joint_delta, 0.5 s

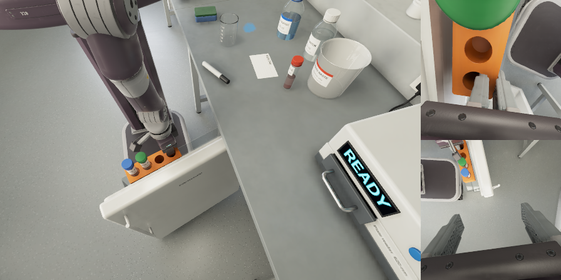R joints 3 31 13 98 27 39 53, 484 -144 1065, 5 29 -96, 97 21 11, 94. L joints -18 85 19 87 1 -11 122, 333 103 690, 0 0 -100, -97 -25 0, 13. Torso joints 821. Camera 704 160 1344, -48 13 -87, 28 96 -2

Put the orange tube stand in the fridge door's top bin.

L504671463321479536516487
